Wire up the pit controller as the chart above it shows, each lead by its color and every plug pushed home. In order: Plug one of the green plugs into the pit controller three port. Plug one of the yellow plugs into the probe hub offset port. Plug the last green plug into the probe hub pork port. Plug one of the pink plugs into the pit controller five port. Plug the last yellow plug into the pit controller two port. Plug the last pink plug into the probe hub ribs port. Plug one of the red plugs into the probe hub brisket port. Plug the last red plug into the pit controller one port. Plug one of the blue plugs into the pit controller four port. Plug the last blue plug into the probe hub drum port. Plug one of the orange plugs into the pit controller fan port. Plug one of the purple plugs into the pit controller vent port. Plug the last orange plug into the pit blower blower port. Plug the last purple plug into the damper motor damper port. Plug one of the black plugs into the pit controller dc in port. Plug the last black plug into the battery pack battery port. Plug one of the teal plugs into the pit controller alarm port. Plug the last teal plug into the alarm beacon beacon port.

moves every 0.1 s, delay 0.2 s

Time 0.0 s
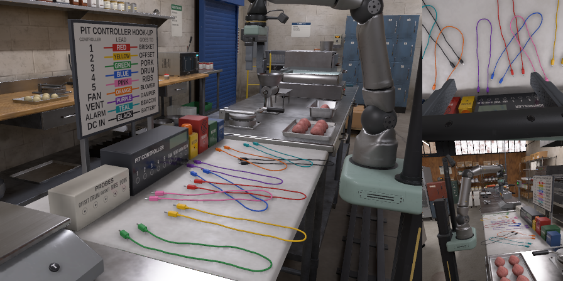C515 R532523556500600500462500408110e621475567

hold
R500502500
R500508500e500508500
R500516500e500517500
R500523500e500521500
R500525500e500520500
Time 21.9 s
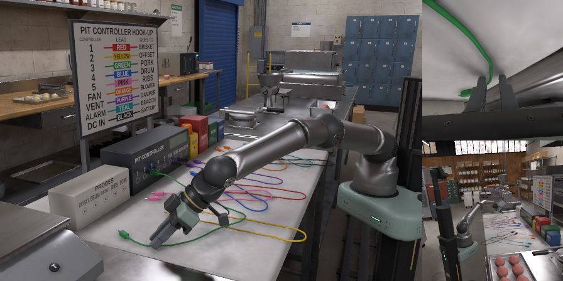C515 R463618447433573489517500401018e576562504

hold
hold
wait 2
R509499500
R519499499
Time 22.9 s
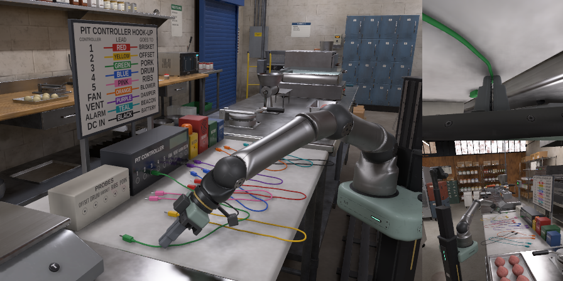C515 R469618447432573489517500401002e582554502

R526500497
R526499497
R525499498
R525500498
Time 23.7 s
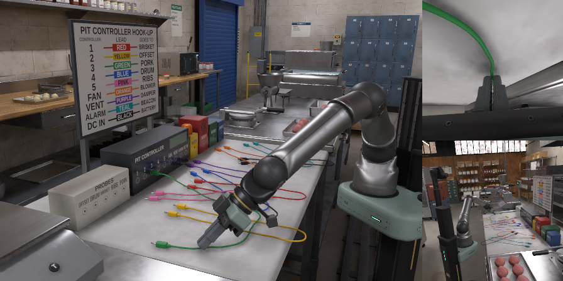C515 R493617444433573488517500401002e601538497

R518501499
R511500499500500500515
R505501499
hold
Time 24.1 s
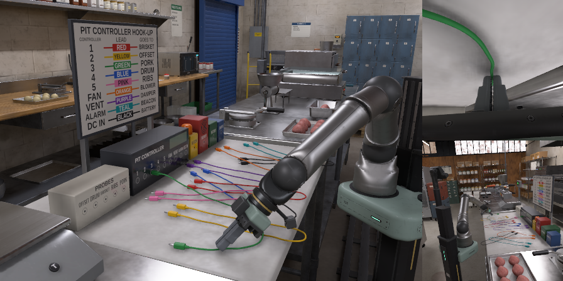C515 R503617444433573489517500401002e609535496

R500500500
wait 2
R509491501500500500509
R519480503
R527470504
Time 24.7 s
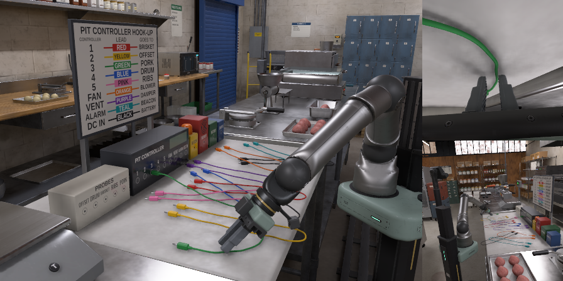C515 R504618443433573488517500401017e611534495

R527467507501501500500
R512470516501505500500
R492477525500509499500
R473488530500512499500
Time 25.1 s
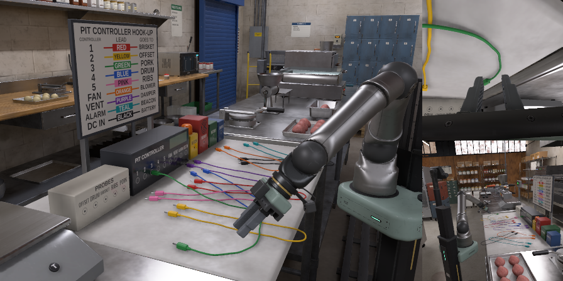C515 R514606445432573489516500401026e620525500

R462496531500513500500
R457501531500513500500
R458501532500513500500
R460503533501513500500
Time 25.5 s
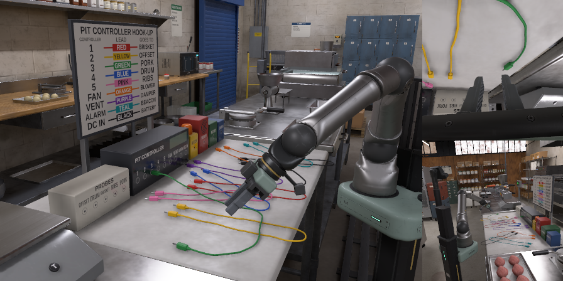C515 R505599458432573500500500400026e616524502

R462506534501514500500
R465510535500514501500
R468512535500513501500
R476512530500511500500
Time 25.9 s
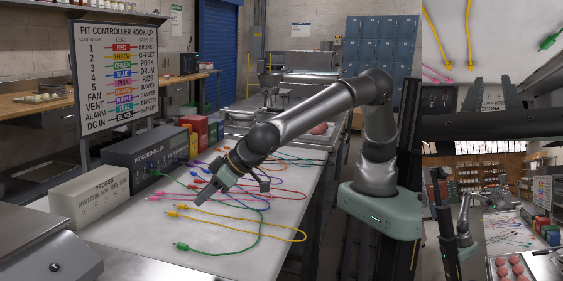C515 R487601472434574515479501402026e604532501

R484510522500508500500
R493506511500505500500
R498502504
hold
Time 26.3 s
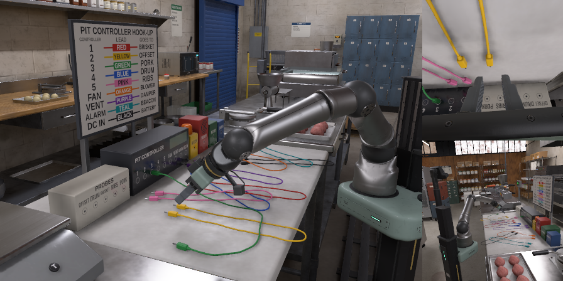C515 R476606486437573526463501407026e594539501

hold
R497511500500499501500
R494521501
R494523502
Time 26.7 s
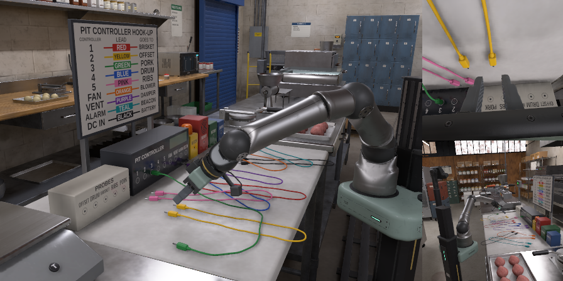C515 R475606487438573527461501408026e594540501

R495518501499499500500
R497512501
R498508501
hold
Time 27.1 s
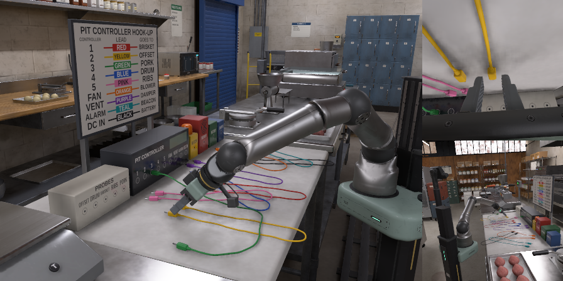C515 R473615487437573526462500407026e591544500

hold
R500500500500500500474
R500500500
hold
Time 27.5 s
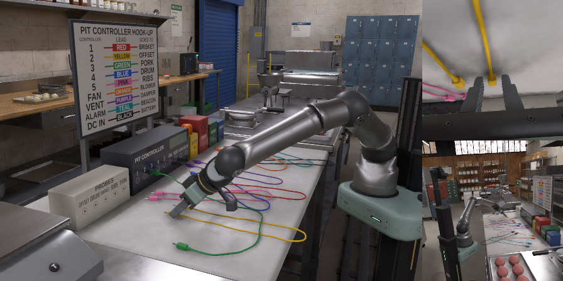C515 R472617487437573525463500407026e591545500

hold
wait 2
R497488499496500502500
R493477497492501504500
R490474496488501505500
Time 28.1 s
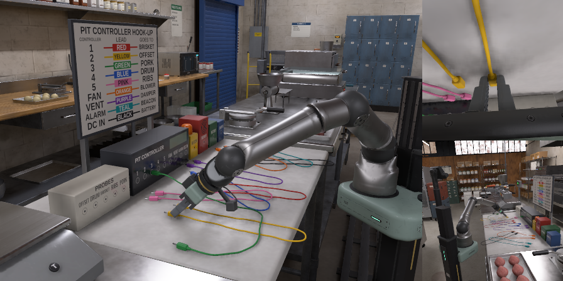C515 R472617487436573525463499407012e591545500

R486478493485501506500
R484482492484501507500
R483488491484500507500
R482494491484499507500
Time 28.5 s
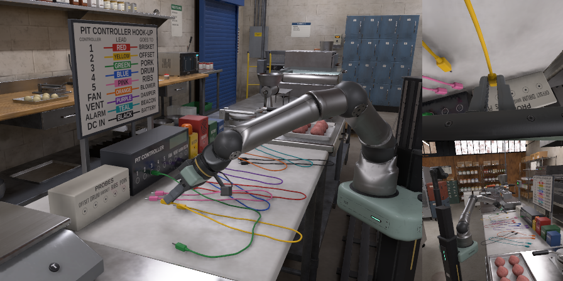C515 R467606485431571512462477410012e590540505

R482496492483500507500
R482498491483500507500
R482499490484499507500
R481499491484499507500
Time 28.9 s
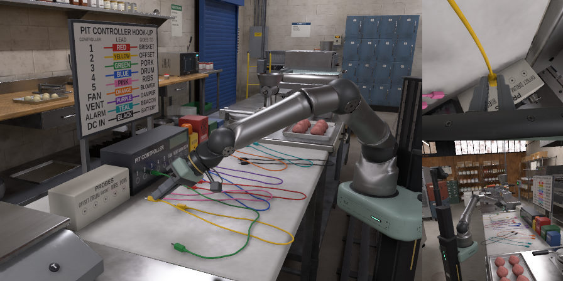C515 R459603481423564495465452419012e587538509

R482499491484500507500
R482500491484500507500
R481501491484500507500
R479501491484500507500
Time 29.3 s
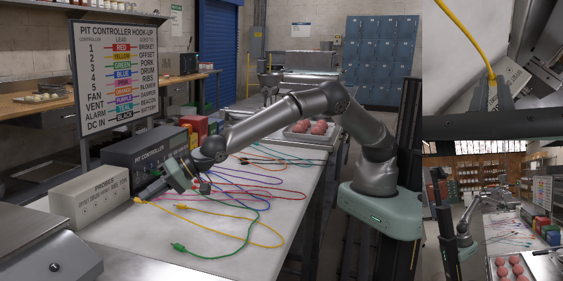C515 R451603477417552480472430434012e581540514

R479503490484499507500
R477506490484499507500
R475508491484500507500
R477509491487500506500
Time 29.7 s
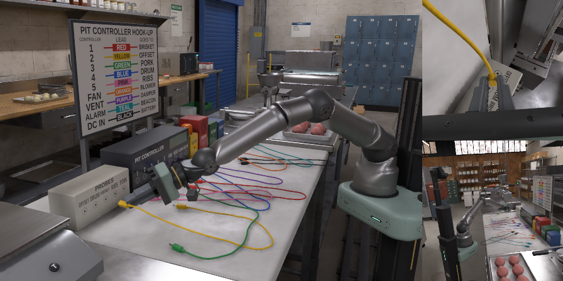C515 R441604473412537469480414453012e573547519

R479507493490499505500
R481506496493499503500
R483505498
R491502498
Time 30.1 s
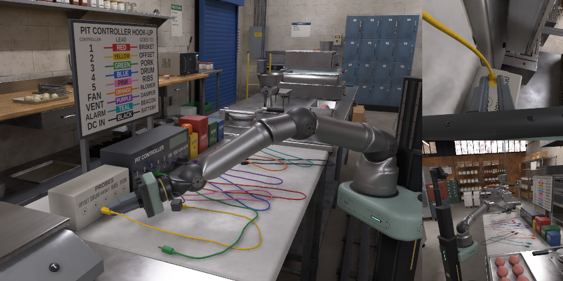C515 R431607469410524463487405470012e563561524

R497501500
hold
hold
R500500499
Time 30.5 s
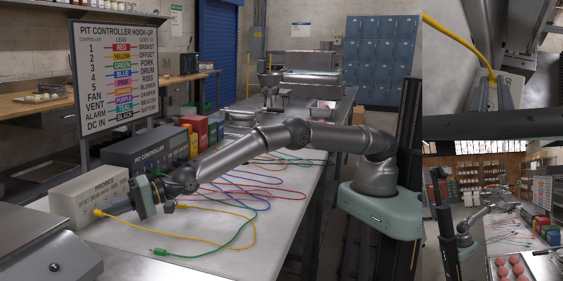C515 R428608469410523463488405471012e560569526

R498500499500501501500
R496500498
R495500498
R495500499499500500500
R496500500
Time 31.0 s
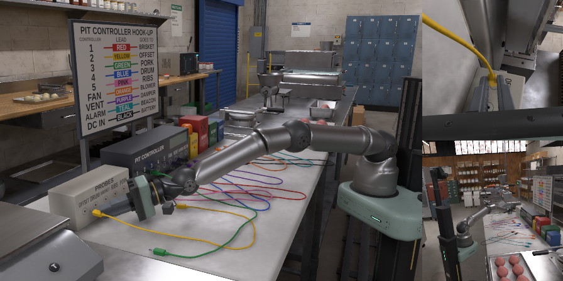C515 R427608468410522463488405471012e560572524

R496500501
R496500502
R496500502
R496500502
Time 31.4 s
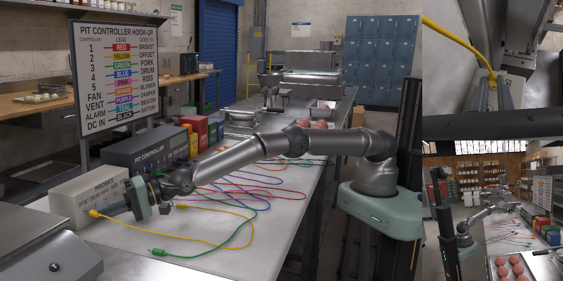C515 R425608468410522463488405472012e559576525

R496500502
R496499502
R496499502
R496499502
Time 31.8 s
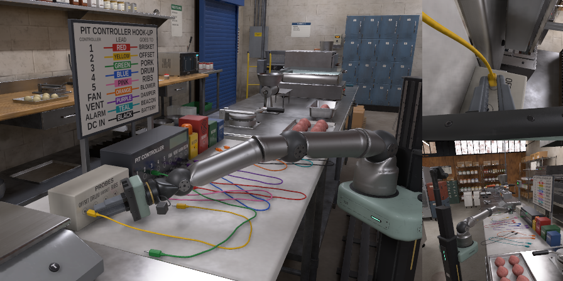C515 R423608469410522463488405472012e558580526

hold
R498499501
hold
hold
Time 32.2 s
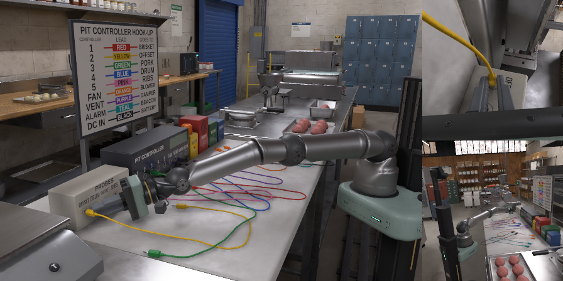C515 R422608469410522463488405472012e558583526

hold
R498499502499500501500
R497499502
R497499503498501501500
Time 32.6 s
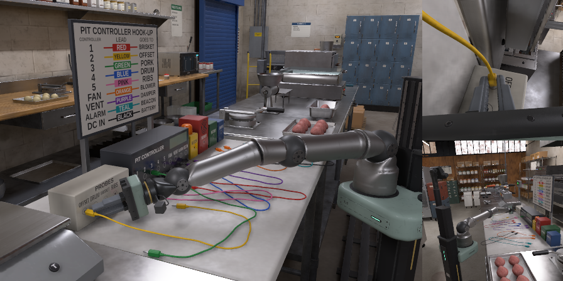C515 R422608470410522463488405472012e558583526

R497500503498501502500
R496500504
R496499504499500501500
R495499505
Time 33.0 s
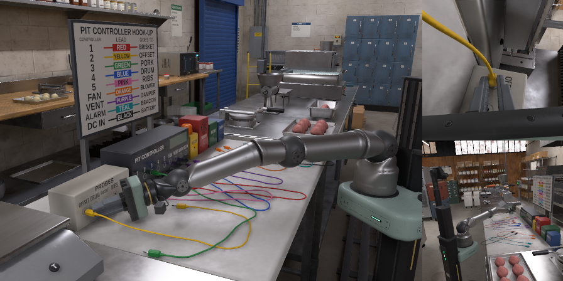C515 R422608470409520462489404474012e557584527

hold
R495500505
R497500505
R498500505500501500500
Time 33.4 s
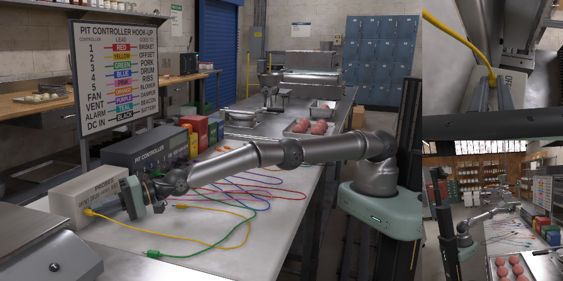C515 R421608470410520462490404475012e557586528

hold
hold
hold
R497500504499502501500
hold
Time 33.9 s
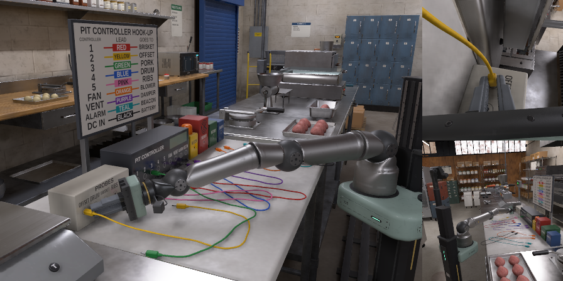C515 R421608470410520461490404475012e556588528

R497500504499501501500
hold
hold
hold
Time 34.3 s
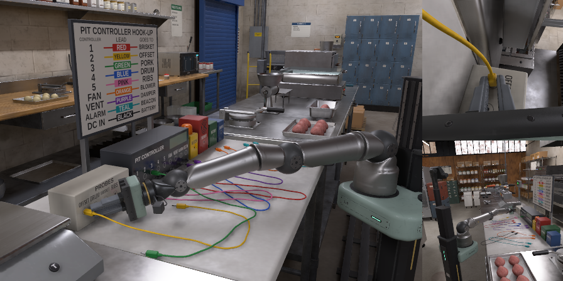C515 R421608470410519462490403476012e557590528

R499500501
R500500499500501501515
R501500498
hold
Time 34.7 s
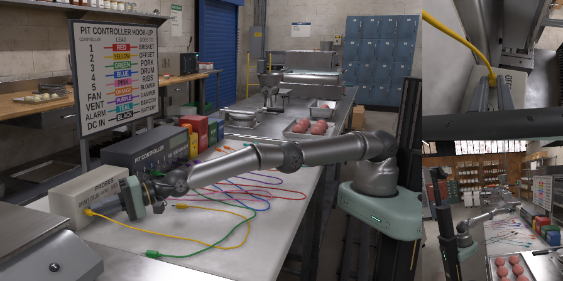C515 R421608470410519462490403476012e557588528

hold
R500500502
R505498504
R513496506
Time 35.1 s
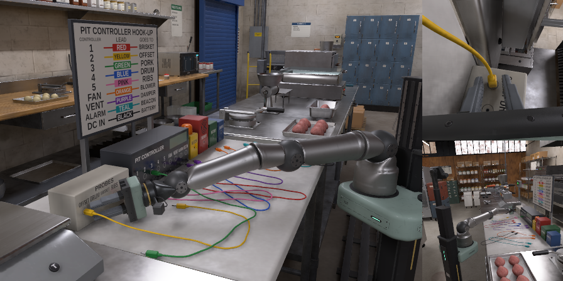C515 R421608470409518462491403476027e557587527

R518490505503499499500
R518481505509497498500
R519476503513496497500
R521479498515495497500
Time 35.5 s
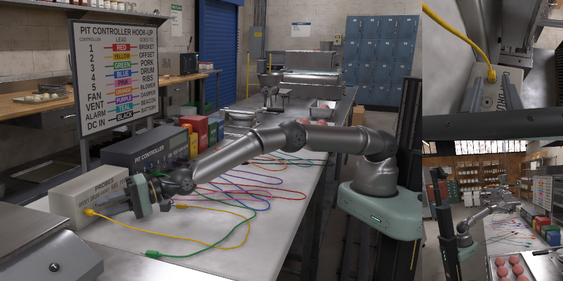C515 R426606472409519462490404475027e558570529

R522488490516495497500
R522495486517495497500
R523499483517495497500
R523501483516495497500
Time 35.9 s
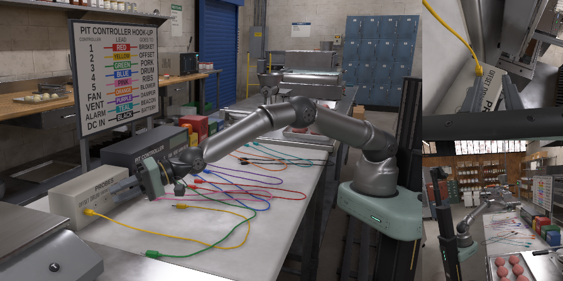C515 R435598471413531461490412454027e565552529

R523501482516495497500
R523501483516495497500
R523501482517495497500
R523502482517495497500
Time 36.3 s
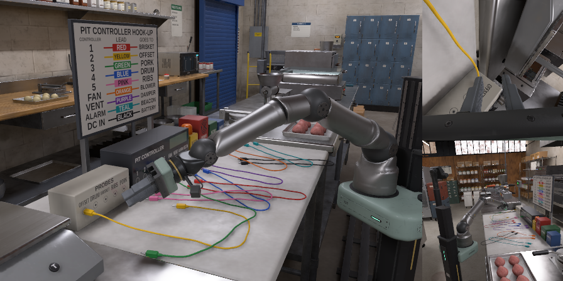C515 R445598463418544464491427432027e572546521

R523501482516495498500
R523501483516495498500
R523502483517495497500
R523502483516495497500
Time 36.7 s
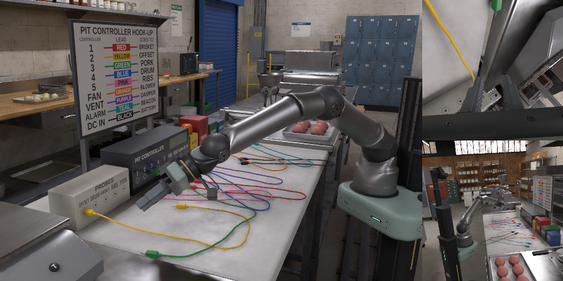C515 R456598455422555470495447415027e579544513

R523504482516495497500
R524507481516495497500
R524509480516495497500
R524512480516495498500
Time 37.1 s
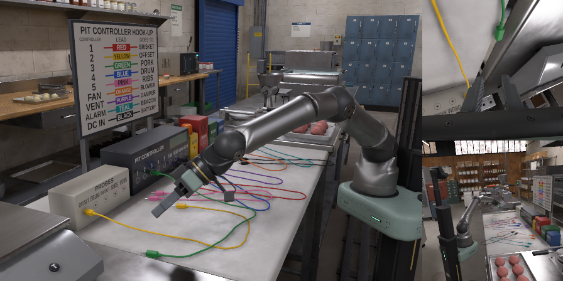C515 R466599447427565479500470405027e584544507

R521514481515495498500
R516513485511496498500
R510509491507498499500
hold
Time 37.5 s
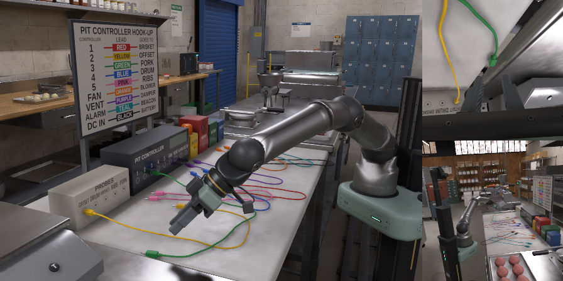C515 R476604438431571490507494400027e587550500

hold
hold
hold
R496510498500501499491
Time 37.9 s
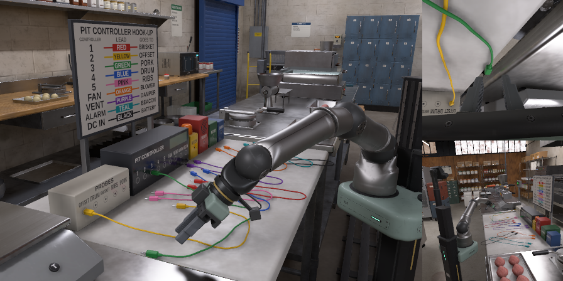C515 R479607436431573494509500400027e588553498

R493519498500502499500
R493523498500502499500
R496519499
R497516500
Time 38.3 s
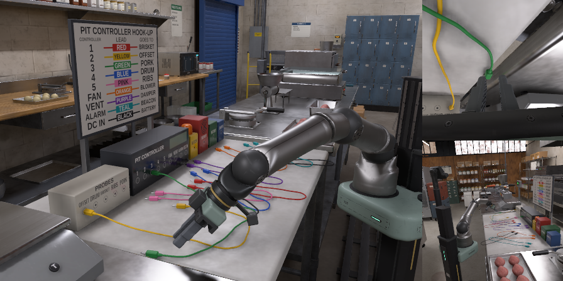C515 R477611436432573495508500400018e586558497

R498510500
R500505500
R500501500
hold
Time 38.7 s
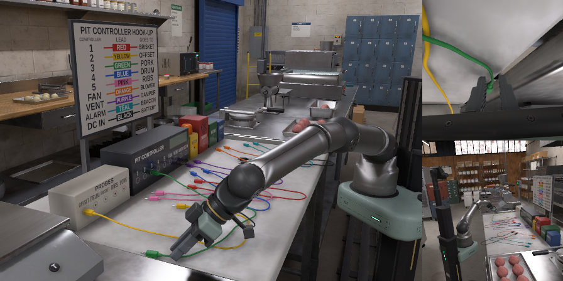C515 R476618435432574495507500400018e584563496

R500500500500500500482
hold
hold
hold
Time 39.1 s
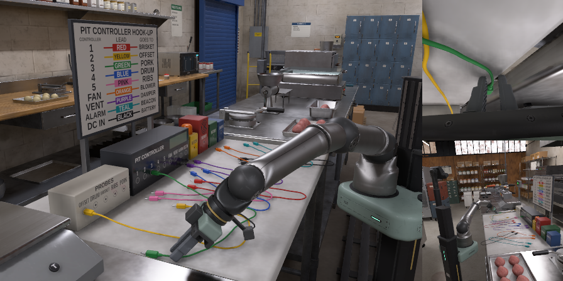C515 R476618435432573495507500400003e584563496

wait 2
R500490505500501500500
R501481512500502501500
R503480524500503501500
R503485534500504500500
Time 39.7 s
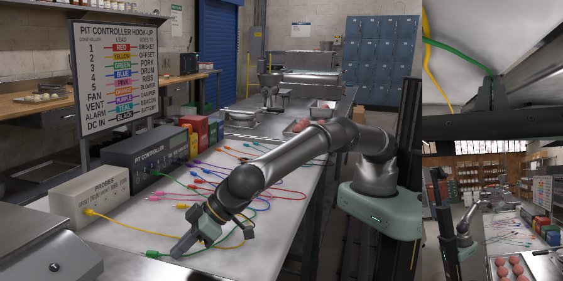C515 R476617436432573496506500400002e584561497

R503491541500505499500
R504497543501506500500
R504500542501506500500
R504500540500505500500e507477513
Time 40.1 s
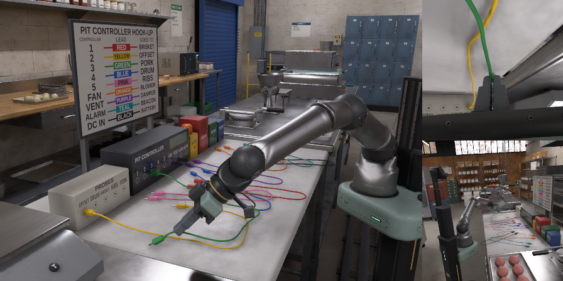C515 R477610450432573499500499400002e590546500

R503503534500504500500e504483511
R502507525500503499500e503491505
R501512518e502497501
R501514514500501500500e501500500
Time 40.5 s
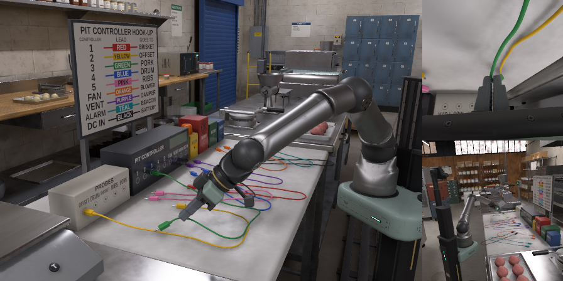C515 R479610468431573505493500400002e594536505

R501514509
R501511507500500500515
R500506504
hold
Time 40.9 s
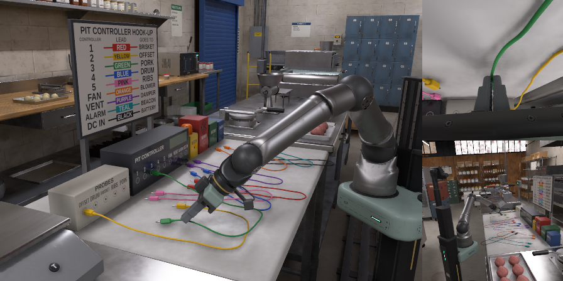C515 R479616474432573506491500400002e594536505

hold
hold
hold
R502489500501500500500
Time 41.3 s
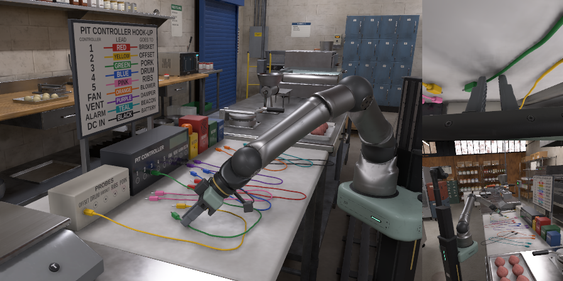C515 R479618475432573506491500400017e594536505

R503479500
R501474500500503498500
R495476502499506495500
R488485504498509493500
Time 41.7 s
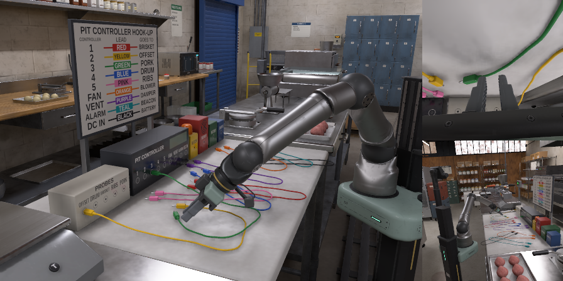C515 R480613475432573506491500400017e595533506

R483496505498511491500
R482502504498511490500
R483502505498510491509
R486501504498508493500
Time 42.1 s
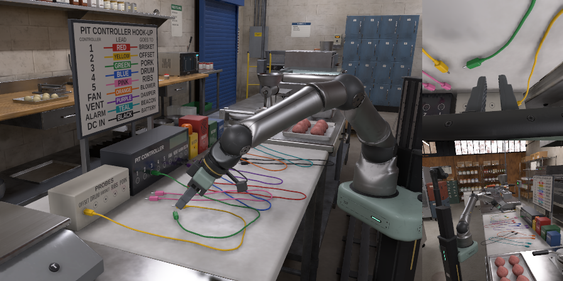C515 R476606476441580513478500402017e588537510

R491501502499506495500
R496500501
R499501500500501500500
hold
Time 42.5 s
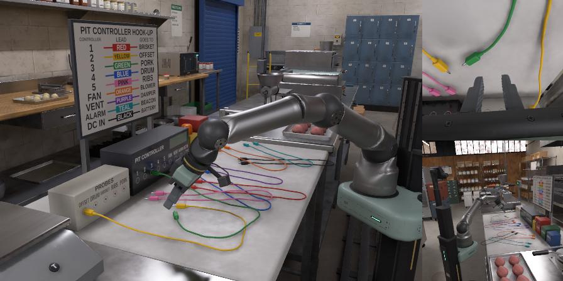C515 R470606478453586518466501406026e576550511

hold
hold
hold
R500501501499505500496
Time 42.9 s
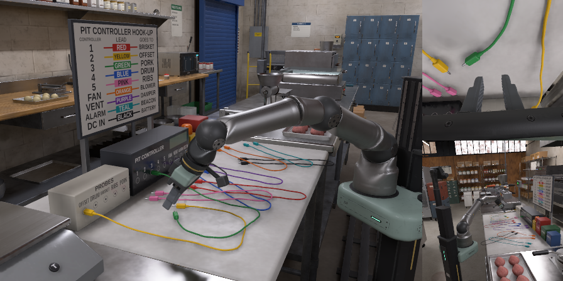C515 R469607478453586518465501406026e576551511

R502502503498509501500
R503503505498512501500
R503502505498515502500
R503505504498516502500
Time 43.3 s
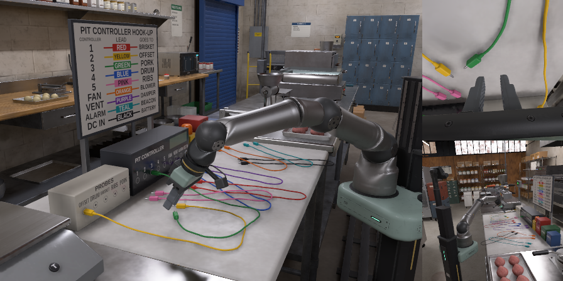C515 R470607479454586521457498410022e576552511

R504504505498516502500
R504504505498516502500
R504504505498516501500
R504505505498516501500
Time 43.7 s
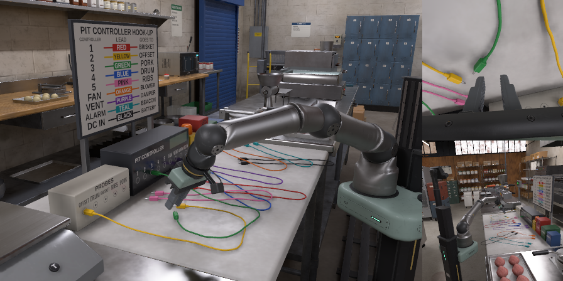C515 R471609481457586529436494423022e575556509

R503504506498515502500
R503505505498514502500
R503507504498512502500
R501512504498509501500
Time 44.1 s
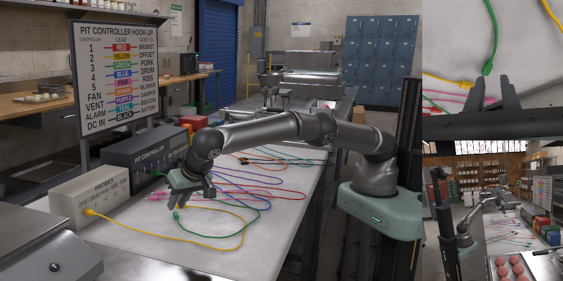C515 R473611483463586535420490441022e573562509

R499514504499505500500
R498513504
R499508502
R500504500
